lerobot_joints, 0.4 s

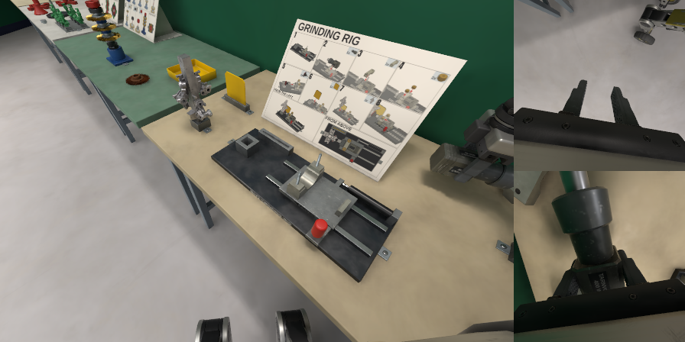R joints 110 82 -120 87 -87 79 126, 390 -516 73, 0 0 -100, -85 53 0, 56. L joints -2 128 1 105 -53 79 -68, 360 409 260, 0 0 -100, -98 -18 0, 40. Torso joints 371. Base. Head -5 50. Camera 117 -8 440, 64 -6 -77, -9 -100 0
{"right_j1.pos": 109.5, "right_j2.pos": 82.5, "right_j3.pos": -120.3, "right_j4.pos": 87.2, "right_j5.pos": -86.7, "right_j6.pos": 79.3, "right_j7.pos": 126.0, "right_grip.pos": 51, "left_j1.pos": -2.4, "left_j2.pos": 128.5, "left_j3.pos": 0.9, "left_j4.pos": 104.5, "left_j5.pos": -52.6, "left_j6.pos": 79.5, "left_j7.pos": -67.8, "left_grip.pos": 37, "t1.pos": 371.3, "forward.pos": 0.0, "left.pos": 0.0, "turn_left.pos": 0.0, "pan.pos": -5.3, "tilt.pos": 50.0}

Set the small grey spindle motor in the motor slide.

{"right_j1.pos": 110.5, "right_j2.pos": 82.8, "right_j3.pos": -119.3, "right_j4.pos": 88.1, "right_j5.pos": -87.3, "right_j6.pos": 81.2, "right_j7.pos": 126.4, "right_grip.pos": 41, "left_j1.pos": -2.1, "left_j2.pos": 128.2, "left_j3.pos": 0.6, "left_j4.pos": 104.7, "left_j5.pos": -52.7, "left_j6.pos": 79.4, "left_j7.pos": -67.9, "left_grip.pos": 37, "t1.pos": 371.8, "forward.pos": 0.0, "left.pos": 0.0, "turn_left.pos": 0.0, "pan.pos": -5.2, "tilt.pos": 49.9}
